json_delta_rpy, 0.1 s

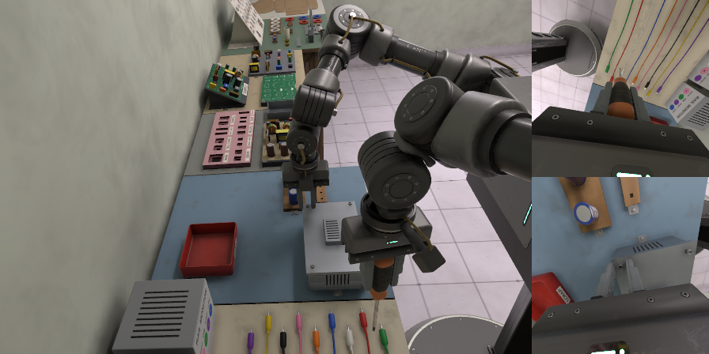R 521 -165 84, 0 0 -100, -100 0 0, 20. L 420 224 272, 0 0 -100, 98 18 0, 29. Camera 528 615 782, 9 -79 -61, -99 -4 -10

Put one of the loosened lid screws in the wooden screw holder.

{"right": {"position": {"x": 0.3, "y": 0.1, "z": -0.5}, "rotation": {"roll": 0.0, "pitch": 0.0, "yaw": 0.5}, "grip": 0.00}, "left": {"grip": 0.00}}
